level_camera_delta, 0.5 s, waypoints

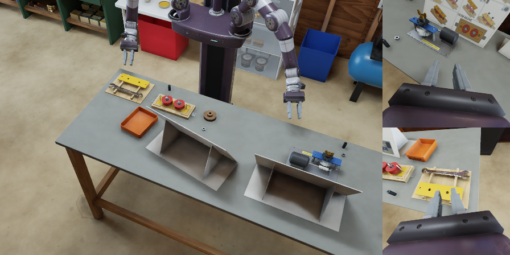R -347 1348 1636, -7 59 -80, -100 -1 8, 25. L 527 1346 1232, 1 54 -84, -100 0 -1, 36. Base. Camera 1452, 1 76 65, 100 -1 0

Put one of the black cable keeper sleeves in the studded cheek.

R500500501 L500500500 B473568500
